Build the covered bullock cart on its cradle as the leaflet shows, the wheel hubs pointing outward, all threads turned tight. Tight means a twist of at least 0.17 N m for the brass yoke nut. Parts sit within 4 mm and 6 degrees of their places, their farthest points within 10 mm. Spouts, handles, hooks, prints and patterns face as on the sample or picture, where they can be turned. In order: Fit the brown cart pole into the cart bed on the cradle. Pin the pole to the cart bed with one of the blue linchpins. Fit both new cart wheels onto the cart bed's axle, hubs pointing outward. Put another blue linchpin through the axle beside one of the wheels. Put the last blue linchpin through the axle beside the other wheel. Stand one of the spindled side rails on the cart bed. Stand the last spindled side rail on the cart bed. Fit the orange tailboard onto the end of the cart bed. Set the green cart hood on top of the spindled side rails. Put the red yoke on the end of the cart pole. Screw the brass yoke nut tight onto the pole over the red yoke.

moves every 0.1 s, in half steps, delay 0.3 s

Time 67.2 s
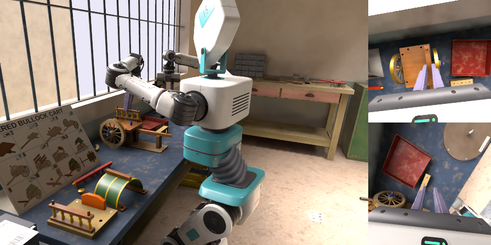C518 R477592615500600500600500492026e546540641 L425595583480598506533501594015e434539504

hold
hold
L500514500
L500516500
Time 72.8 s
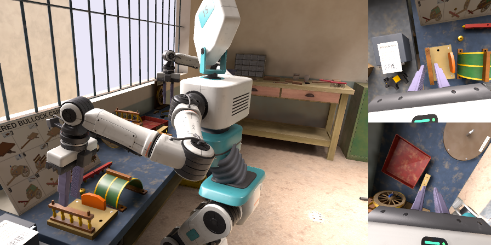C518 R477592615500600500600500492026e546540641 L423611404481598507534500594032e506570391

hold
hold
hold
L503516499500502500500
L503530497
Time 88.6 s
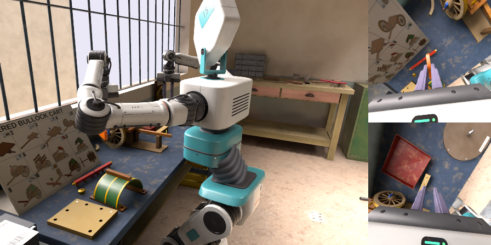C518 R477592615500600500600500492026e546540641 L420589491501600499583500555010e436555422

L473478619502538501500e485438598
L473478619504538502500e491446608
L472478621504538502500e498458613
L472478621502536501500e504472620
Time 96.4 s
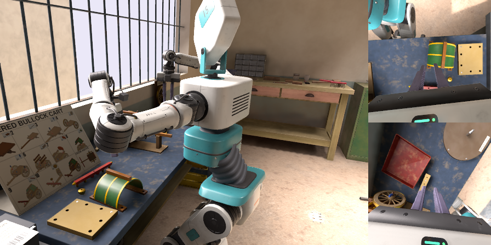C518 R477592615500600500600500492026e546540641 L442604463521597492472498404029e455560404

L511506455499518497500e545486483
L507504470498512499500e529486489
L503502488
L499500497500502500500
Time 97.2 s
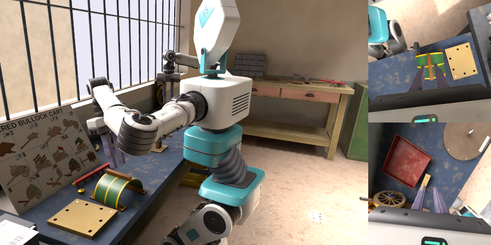C518 R477592615500600500600500492026e546540641 L446607448523597488453500412029e472558395

L501532498501498498500e512486497
L503534499e512482497
L500528500
L499520502
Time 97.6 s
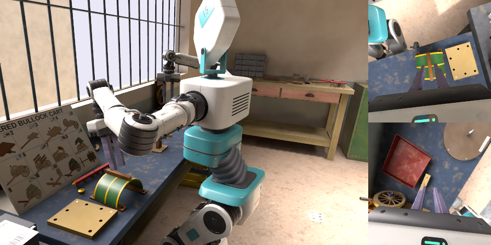C518 R477592615500600500600500492026e546540641 L446609448523597488453500412029e472558395

L500514500
hold
hold
L500500500499500502471
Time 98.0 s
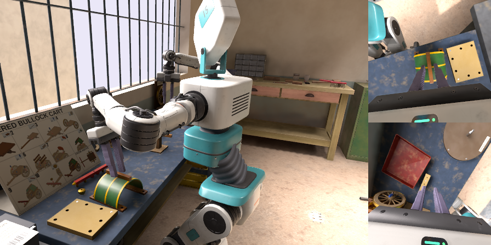C518 R477592615500600500600500492026e546540641 L446615448524596488453500412029e474555395

hold
L500498500500500500500
hold
hold
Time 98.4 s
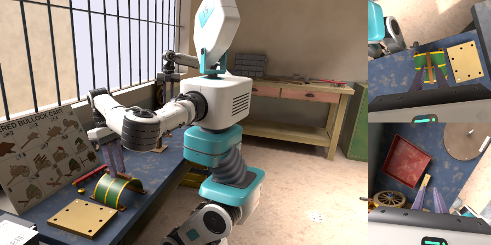C518 R477592615500600500600500492026e546540641 L446615448523597488453500412029e474555395

L500500500
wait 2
L500488500
L499474502500498500500
L499462517498486504500
L502456534495472506500e472498509
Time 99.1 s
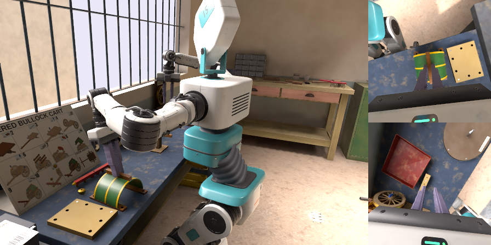C518 R477592615500600500600500492026e546540641 L446615448523597488453500412012e474555395

L502456555493456510500
L501460572494442513500
L500464579496436514500
L500464579497436512500
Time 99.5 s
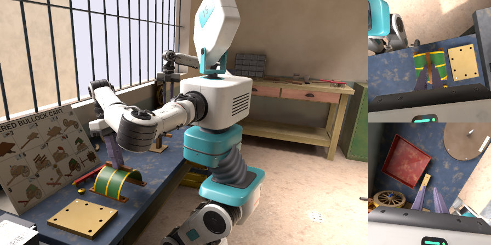C518 R477592615500600500600500492026e546540641 L446608451521597489463497407012e471555396

L500468570498442510500
L499472561498448510500
Re500500500 L499472561498448510500e445494550
L498468569497442512500e442476562
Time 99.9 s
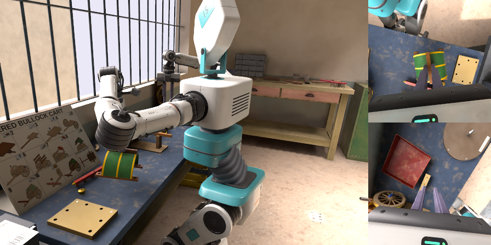C518 R477592615500600500600500492026e546540641 L446599467515599493508492401012e455558404

L497462575499436513500
L500462579499434513500
L500462579501434512500e458454571
L500462579502434510500e474434563
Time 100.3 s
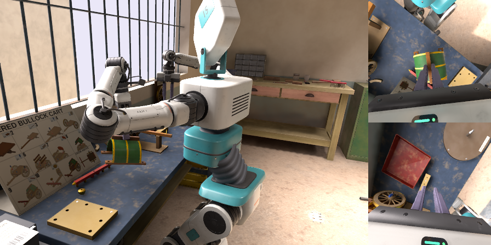C518 R477592615500600500600500492026e546540641 L446593481510599495547492412012e441557416

L498462578504434511500e486428557
L498462578506434511500e490434557
L497462580509434510500e498432558
L497462580509434510500e504432559
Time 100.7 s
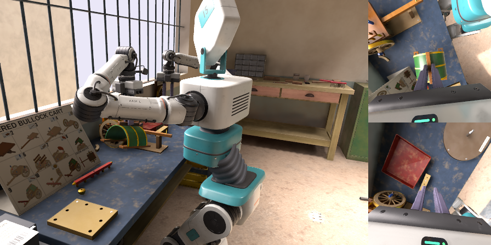C518 R477592615500600500600500492026e546540641 L445584499502600498583497445012e431547432

L498462578509434509500e507440562
L498462578509434509500e508448565
L495464581512434508500e510452566
L485470583512436508500e513458565
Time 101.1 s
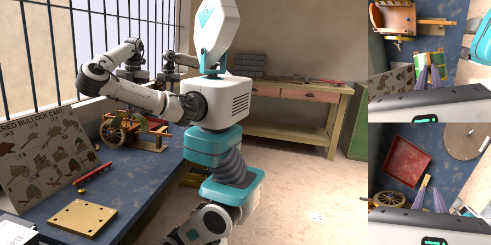C518 R477592615500600500600500492026e546540641 L445576516495600501600506492012e430531446

L470478587515436506500
L452488593515438506500
L439494598517438505500
L429500600517438505500
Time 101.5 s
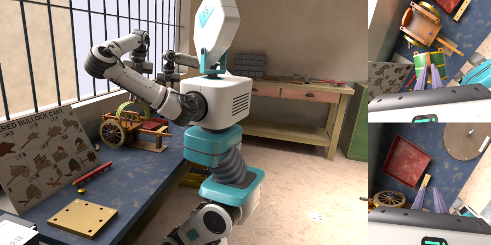C518 R477591615500600500600500492026e546540641 L443569534488599504591510541012e433521461

L428504599517440505500
L432508590515446506500
L446512572513458506500
L470518539509476504500
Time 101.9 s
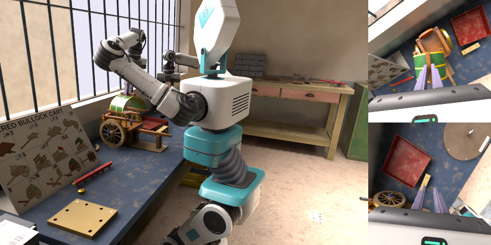C518 R477592615500600500600500492026e546540641 L431567554481598507562506579012e435518477

L488518512
L498512499
L500504500
L500500500
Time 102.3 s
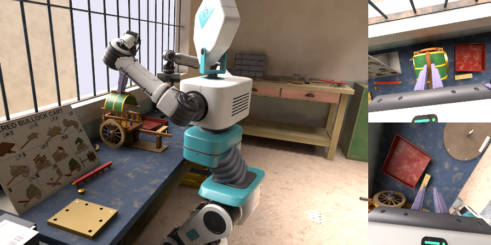C518 R477592615500600500600500492026e546540641 L420569570476597508534500594012e437519490

hold
hold
L501502498
L503504499498500499500
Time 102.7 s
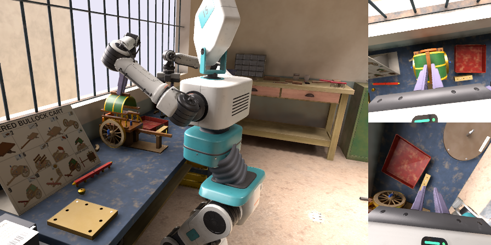C518 R477592615500600500600500492026e546540641 L420571570475596509534500594012e437520490

L502506501
L502508501498500499500
L502512501
L503514499
L501516498
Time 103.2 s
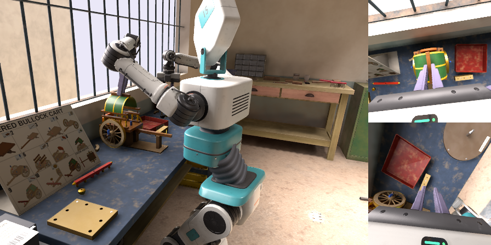C518 R477592615500600500600500492026e546540641 L420572570476597508534501594012e437520490

L500516500
L500516500e500500500
L502512501
L503506499
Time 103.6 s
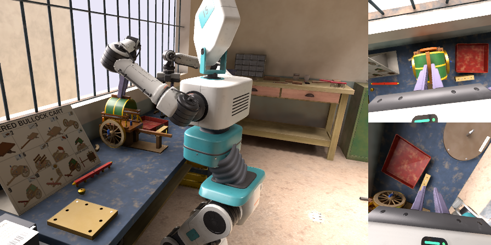C518 R477592615500600500600500492026e546540641 L420575570476597508534500594012e436521490

hold
hold
L501502498
L501502498498500499516
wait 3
L500500500
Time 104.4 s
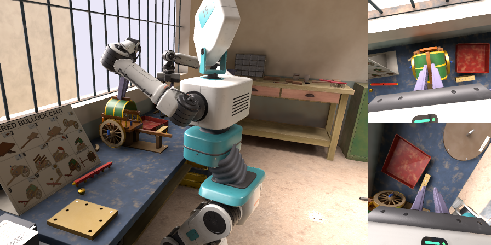C518 R477592615500600500600500492026e546540641 L420576570475597508534500594012e436521489

hold
hold
hold
L500490500
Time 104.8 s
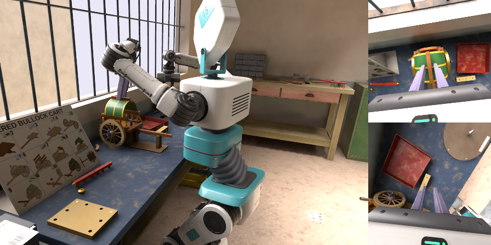C518 R477592615500600500600500492026e546540641 L420577569476597508534501594028e436521490

L500478500
L501464498500502500500
L498458490500506500500
L495478456496524498500
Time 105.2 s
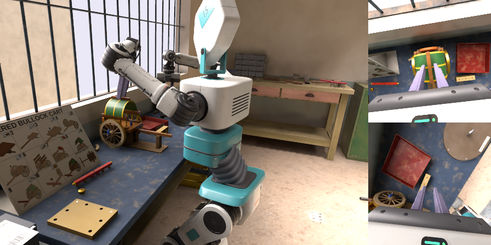C518 R477592615500600500600500492026e546540641 L420575569476597508534501594028e436520490

L492506420493544497500
L490536399491552496500
L493556398492554494500
L495564399492554494500
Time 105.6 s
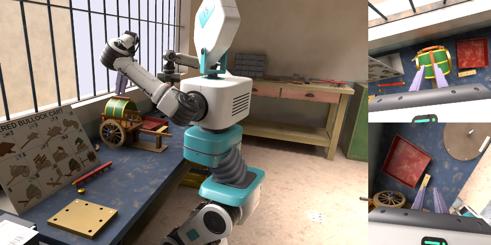C518 R477592615500600500600500492026e546540641 L420569563477597509546503589028e436519486

L493566398491554496500
L493568398489554495500e495548404
L492568400489554495500
L492566400491554496500
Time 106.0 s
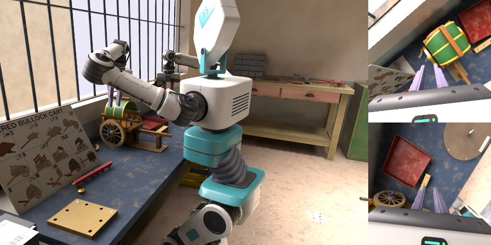C518 R477592615500600500600500492026e546540641 L418581541485598511577505563028e429527462

L493566398491554496500
L493566398488554497500
L493568398488554497503
L493568398491554496500
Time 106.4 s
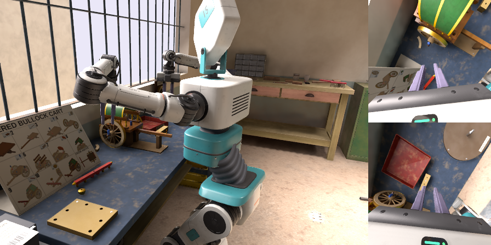C518 R477592615500600500600500492026e546540641 L416596519492599510596506527028e429539441

L493566398491554496500
L493562403491552496500
L493556412491548496500
L494542434492536499500
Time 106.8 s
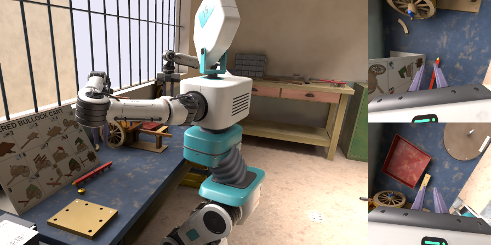C518 R477592615500600500600500492026e546540641 L415611496497600505599504486030e436551423

L496526459496522500500
L497512481
L498504495498502499500
hold
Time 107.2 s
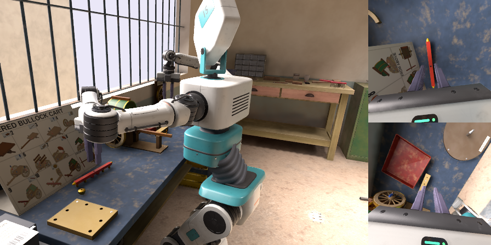C518 R477592615500600500600500492026e546540641 L414621480500600500590500457031e445558412

hold
L502516501
L503534499502498501500
L501540498
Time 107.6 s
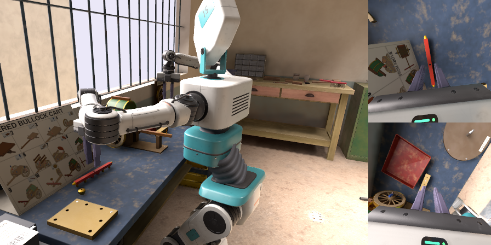C518 R477592615500600500600500492026e546540641 L413622478500600499589499454031e446558411

L500534500
L499524502
L502514501
L500506500
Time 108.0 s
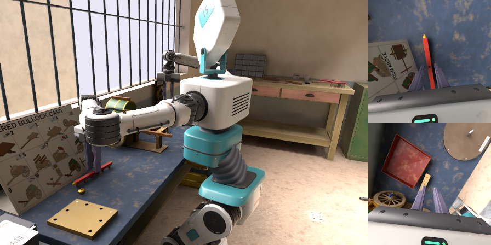C518 R477592615500600500600500492026e546540641 L414629478500600500589500455031e447559411

hold
hold
L500500500500498500469
hold
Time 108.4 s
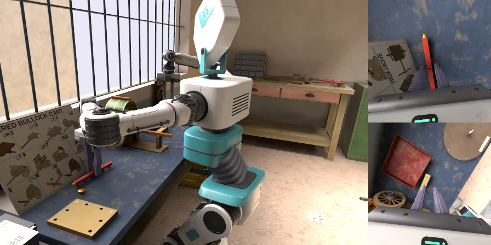C518 R477592615500600500600500492026e546540641 L414632478500600500589500455031e447560411

hold
hold
hold
hold
hold
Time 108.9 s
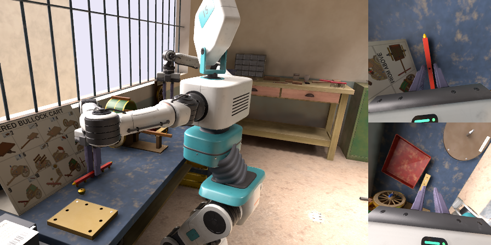C518 R477592615500600500600500492026e546540641 L414632478500600500590500456016e447560411

hold
L500486500
L503472503
L520462520
L539456539
L557456563500498500500e469476535
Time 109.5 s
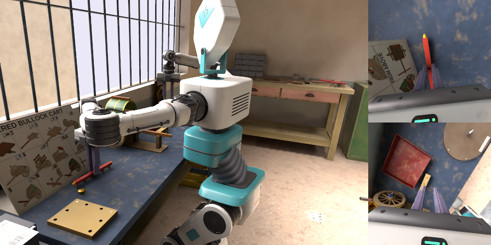C518 R477592615500600500600500492026e546540641 L414631478500600500590500456014e447560411

L574458581500496500500e457466547
L582460587500496500500e451458566
L584462586501496498500
L583462585501496498500
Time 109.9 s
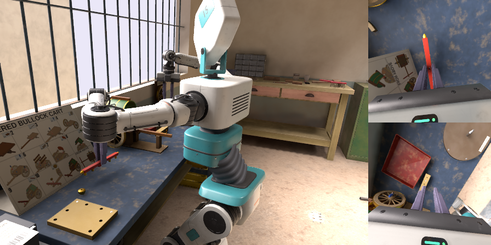C518 R477591615500600500600500492026e546540641 L421622486500600500590500457014e443557414

L584462588501496498500
L583462589501496498500
L583462589501496498500e476442614
L583462589502496496500e489440618
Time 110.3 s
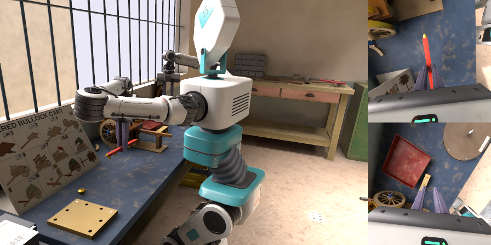C518 R477592615500600500600500492026e546540641 L439613505499600499591501459014e432547431

L585464590503494497500
L585468590
L583474589503496499500
L578490585
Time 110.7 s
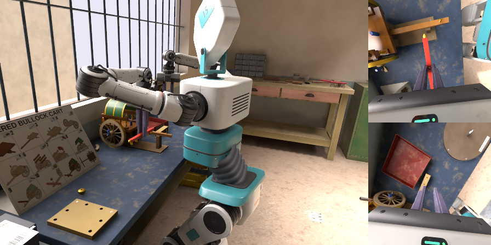C518 R477592615500600500600500492026e546540641 L457605524499600499593500462014e427535456

L569508572501496498500e531482597
L540518544
L513520519
L500514504
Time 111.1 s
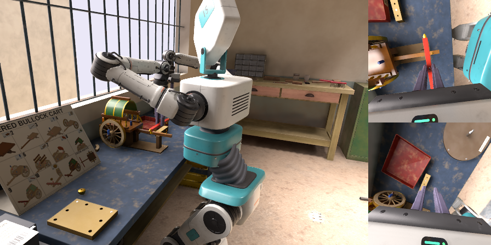C518 R477592615500600500600500492026e546540641 L475600543499600499594501465014e431527483

hold
hold
hold
hold
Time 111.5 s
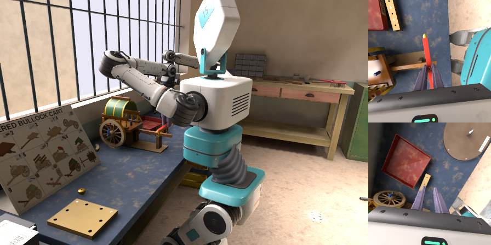C518 R477592615500600500600500492026e546540641 L480604548500600499594500466014e433527491

L498502499
L500506500
L500510500
L500510500
L500510500502500501500
L501512498
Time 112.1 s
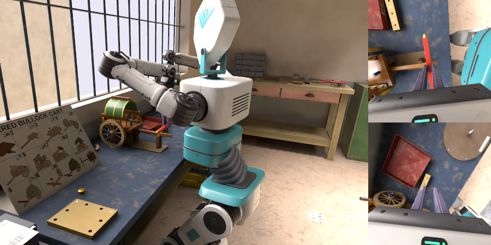C518 R477592615500600500600500492026e546540641 L480604548500600500594500466014e433527491

L501512498
L500514500
L500518500
L500520500
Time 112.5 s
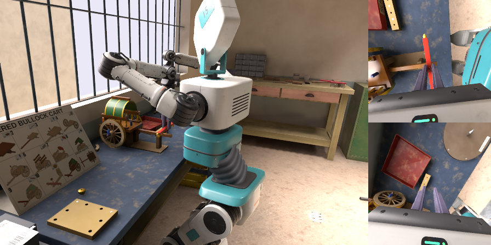C518 R477592615500600500600500492026e546540641 L480607548499600500594501466014e432528491

L500520500
L500516500
L500510500
hold
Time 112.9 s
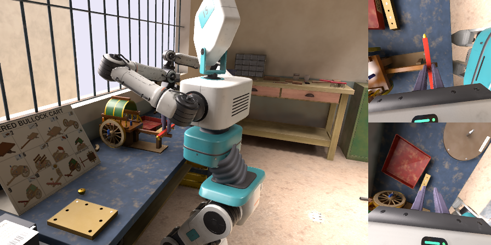C518 R477592615500600500600500492026e546540641 L480611548500600500594501466014e432530492

hold
L500500500500500500515
hold
hold
hold
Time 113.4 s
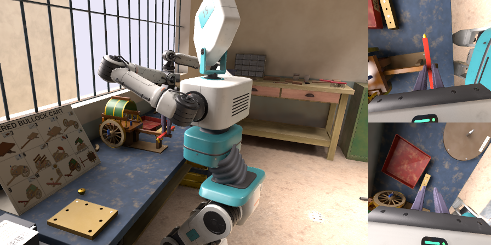C518 R477592615500600500600500492026e546540641 L480613548499600500594501466014e432531492

hold
hold
L500490500
L500480500
L494466493500494500500
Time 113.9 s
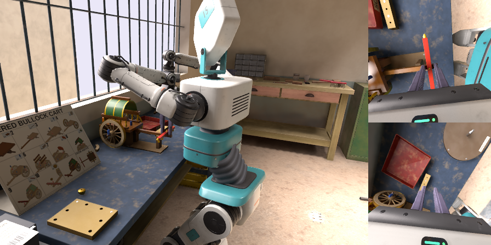C518 R477592615500600500600500492026e546540641 L480613548500600500594501466029e432531492

L487460479500488500500
L467470450500472500500
L447486426500456500500e482492398
L438496409499444497500e485500375
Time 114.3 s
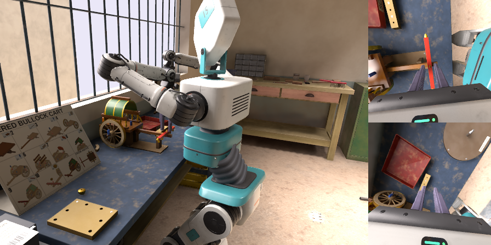C518 R477592615500600500600500492026e546540641 L479608547499600501595501469029e432529491

L434500403498440499500
L433508400500440500500
L433516400500440500503
L432522402497440501500
